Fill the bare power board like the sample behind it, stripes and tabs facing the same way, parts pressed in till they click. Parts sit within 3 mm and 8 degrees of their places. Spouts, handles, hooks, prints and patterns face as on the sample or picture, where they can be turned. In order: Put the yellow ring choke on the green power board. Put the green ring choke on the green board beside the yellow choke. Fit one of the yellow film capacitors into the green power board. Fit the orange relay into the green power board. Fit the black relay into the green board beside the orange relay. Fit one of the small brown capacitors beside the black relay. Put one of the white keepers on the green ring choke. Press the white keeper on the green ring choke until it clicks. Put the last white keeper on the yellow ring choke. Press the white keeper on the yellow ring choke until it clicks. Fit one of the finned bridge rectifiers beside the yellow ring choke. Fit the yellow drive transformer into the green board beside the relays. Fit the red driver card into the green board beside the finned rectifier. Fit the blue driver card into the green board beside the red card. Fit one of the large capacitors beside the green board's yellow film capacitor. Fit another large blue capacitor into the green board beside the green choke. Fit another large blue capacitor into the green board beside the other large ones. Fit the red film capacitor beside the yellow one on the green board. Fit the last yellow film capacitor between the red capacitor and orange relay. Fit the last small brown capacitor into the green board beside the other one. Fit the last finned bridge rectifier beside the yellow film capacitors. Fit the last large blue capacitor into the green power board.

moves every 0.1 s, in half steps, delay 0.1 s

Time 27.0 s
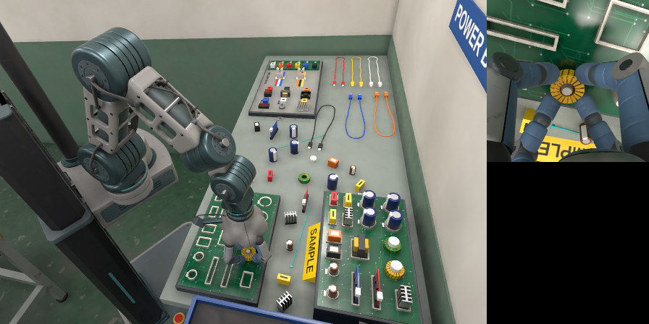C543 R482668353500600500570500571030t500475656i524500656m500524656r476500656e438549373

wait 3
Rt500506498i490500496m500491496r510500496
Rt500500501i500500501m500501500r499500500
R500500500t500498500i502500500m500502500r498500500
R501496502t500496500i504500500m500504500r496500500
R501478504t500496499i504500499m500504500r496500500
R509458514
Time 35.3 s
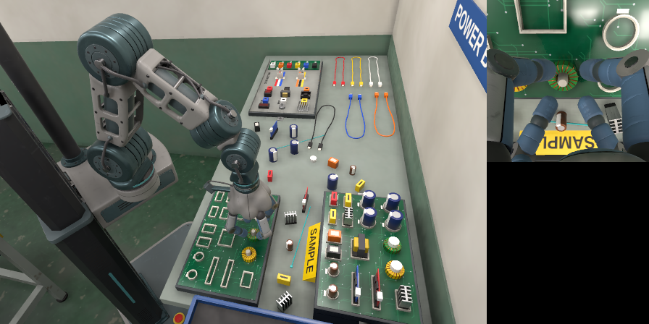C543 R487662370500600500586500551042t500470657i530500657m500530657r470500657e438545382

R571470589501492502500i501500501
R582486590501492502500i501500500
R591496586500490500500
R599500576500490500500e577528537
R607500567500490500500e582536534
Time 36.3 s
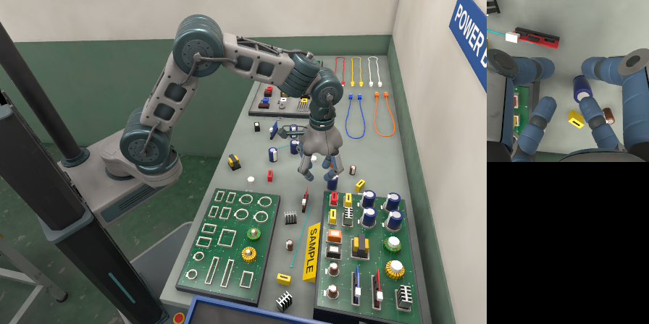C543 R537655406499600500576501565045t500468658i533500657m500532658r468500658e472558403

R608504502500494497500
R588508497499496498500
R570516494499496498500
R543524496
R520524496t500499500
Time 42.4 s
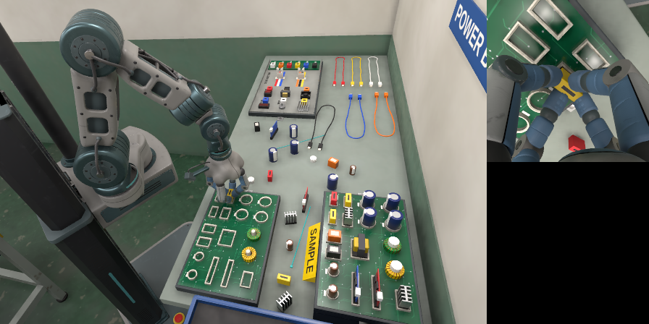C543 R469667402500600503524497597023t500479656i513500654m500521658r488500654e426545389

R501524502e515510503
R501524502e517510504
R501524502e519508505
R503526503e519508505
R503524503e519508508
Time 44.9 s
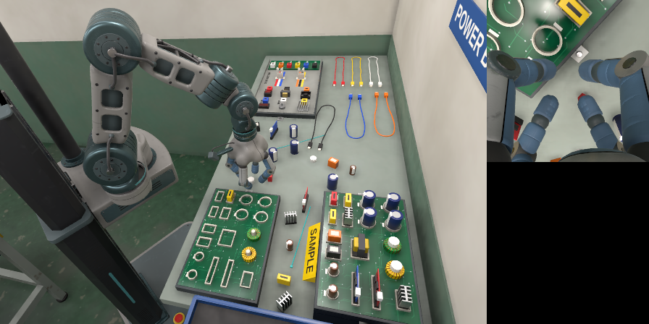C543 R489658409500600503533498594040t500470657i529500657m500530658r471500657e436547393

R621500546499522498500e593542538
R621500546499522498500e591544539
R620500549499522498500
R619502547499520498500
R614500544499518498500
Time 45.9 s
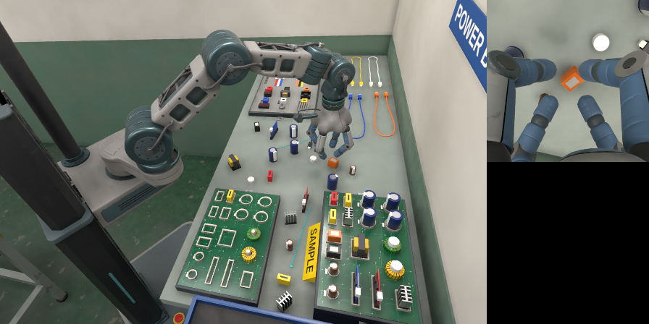C543 R547659432499600500563501578040t500470658i529500657m500530658r471500657e482570415

R515508506
hold
hold
hold
R498518501
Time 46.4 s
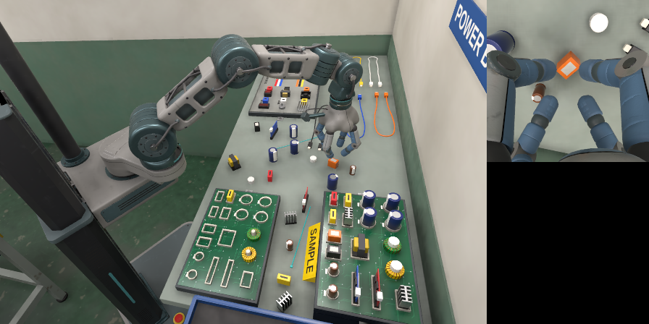C543 R552660433500600500564500577040t500470658i529500657m500530658r471500657e485573417

R498538501500502500500e507522499
R498548501
R500546500
R498536501
R500526500
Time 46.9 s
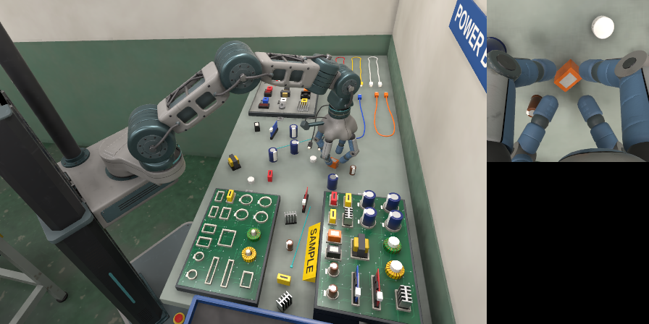C543 R551669433500600500565500576040t500470658i529500657m500530658r471500657e486578417

R499514498
hold
hold
hold
Rt500512500i489500500m500488500r511500500
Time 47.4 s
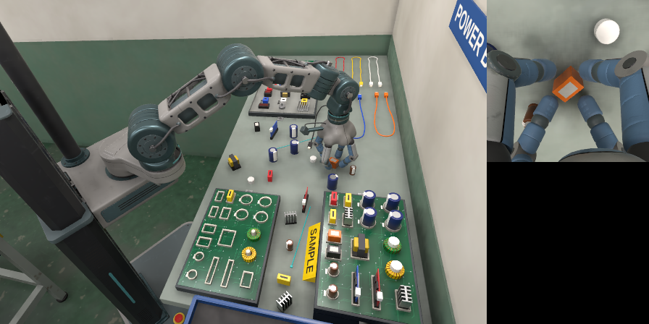C543 R551673434500600500565500576040t500470658i529500657m500530658r471500657e487579417

hold
Rt500513500i488500500m500487500r511500500
Rt500506500i500500499m500494500r499500500
Rt500507496i488500494m500490495r512500494
Rt500521486i466500478m500469478r534500478
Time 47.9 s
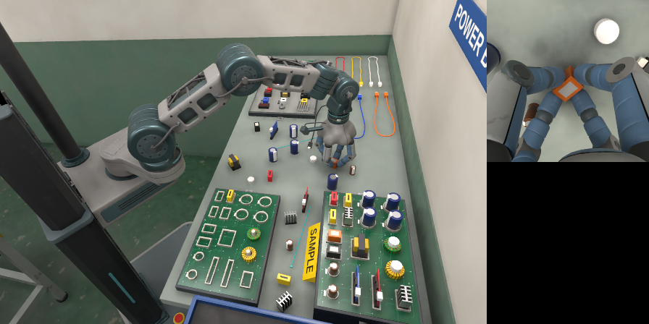C543 R551672433500600500565500576017t500483659i523500658m500518659r477500658e487579417

Rt500531476i451500461m500454460r548500461
Rt500535472i448500452m500451452r552500452
R500488500i448500450m500451450r552500451
R497468500i448500450r552500451
R480450488m500451450
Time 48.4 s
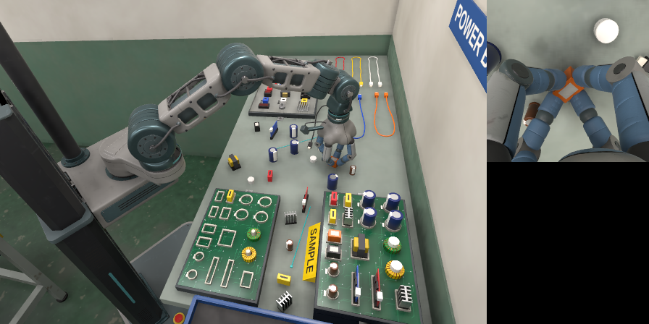C543 R551671433500600500565500576012t500485656i520500657m500516657r480500657e487579417

R450440471500496500500
R424446451500492500500
R404464439500488500500
R393484436501486502500e415448441
R389494434500486503500
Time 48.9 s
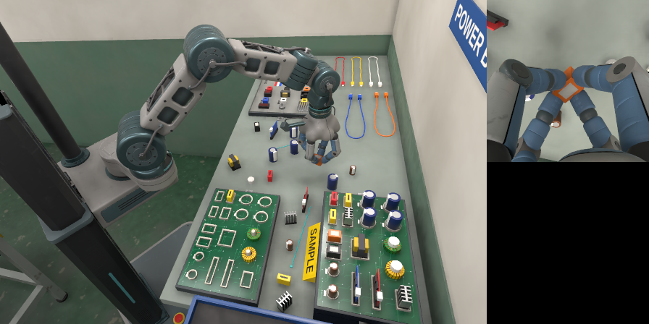C543 R534659423501600500560499580012t500485656i520500657m500516657r480500657e473564408

R387498432500484503500
R389500434501482502500
R389500434501482502500
R390500432500482500500
R390500432498482501500
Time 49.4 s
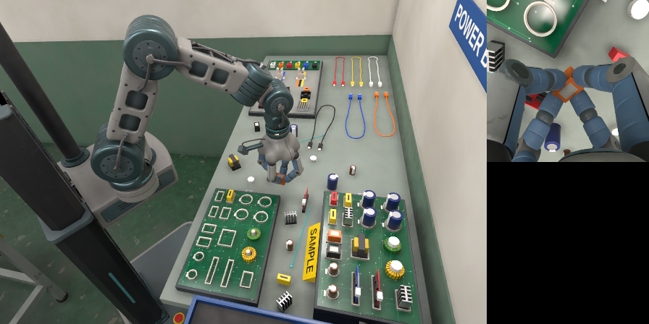C543 R504659405501600501547499588012t500485656i520500657m500516657r480500657e448552395

R390500432500482503500
R389500434500484503500
R390500435501484502500
R394498437501486502500
R400498438500488503500
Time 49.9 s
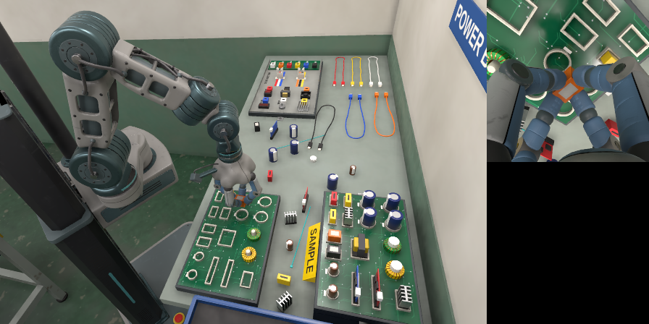C543 R474659387501600501532498595012t500485656i520500657m500516657r480500657e424544385

R412504446498490501500
R428510456498492501500
R450518471
R473524483501498502500
R489522493
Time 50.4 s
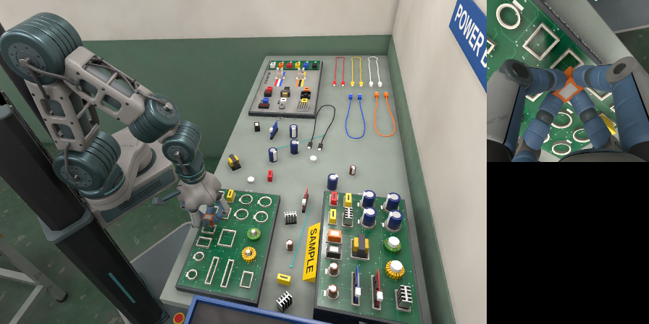C543 R455661376501600501525499597012t500485656i520500657m500516657r480500657e407542382

hold
R500502500
hold
hold
R502504499500498500500
R502508499502498499500
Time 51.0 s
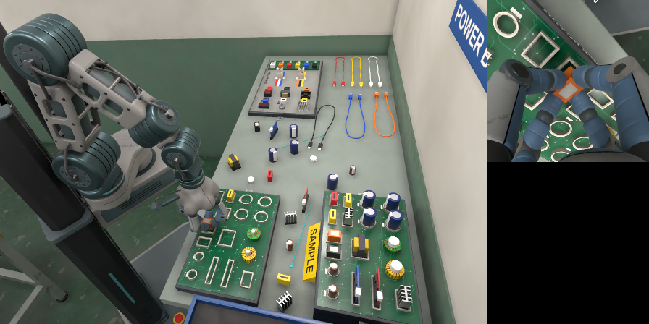C543 R454664375500600502525498597012t500485656i520500657m500516657r480500657e409542381

R502508499
R500508500
R500510500
R503512500
R503514500
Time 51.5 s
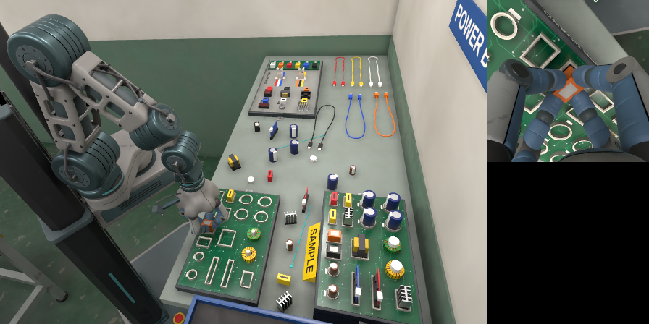C543 R454666375501600502524498597012t500485656i520500657m500516657r480500657e411543380

R503518500
R503520500t500534474m500450449
R503522500t500535472m500451450
R503520500
R503524500
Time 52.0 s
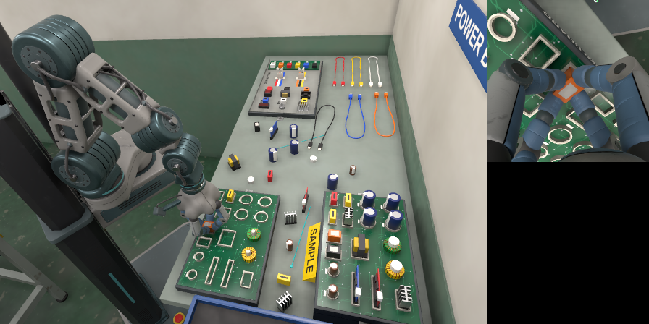C543 R454667375501600502524498597012t500485656i520500657m500516656r480500657e413543380

hold
hold
R503518500
R503512500
R503508500
R501504502
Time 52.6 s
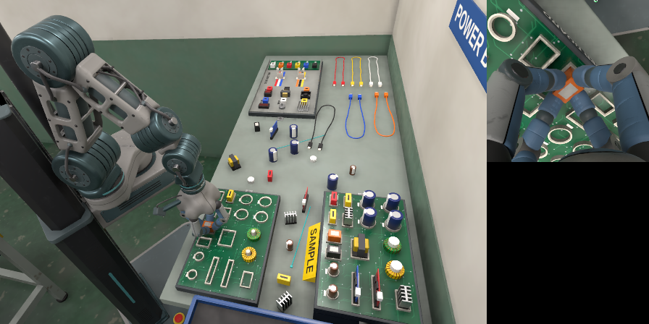C543 R454667375501600503524497597012t500485655i520500657m500516656r480500657e413543380

R501502502
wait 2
Rt500519488i468500480m500470479r532500480
R501500502t500501500i501500500m500501500r500500501
Rt500498500i502500500m500502500r498500500
R500496500t500496500i504500500m500504500r496500500
R500478503t500490500i508500500m500510500r491500499
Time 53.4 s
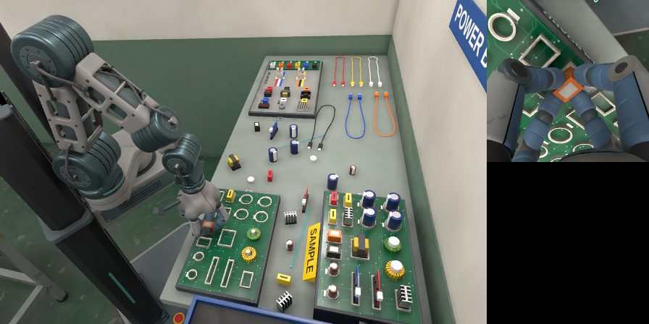C543 R454667375501600502524497597017t500483656i523500657m500518657r478500658e412543380

R505458509500498500500t500488501i509500500m500511500r491500500
R529460541500496500500t500492501i505500500m500508500r495500500
R554474578500496500500i501500500r499500500e518502516
R568488605498494501500r501500500e546508522
R564496616500492500500
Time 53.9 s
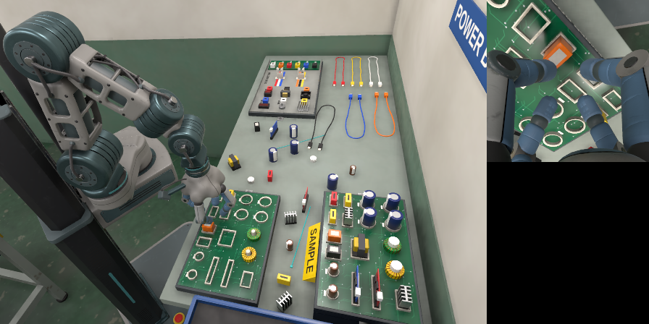C543 R460659384501600502522498597039t500471657i530500657m500529657r469500657e409542383

R563500621500490500500
R562502623500490500500
R556500625500488500500
R550500627500488500500
R546500628500488500500
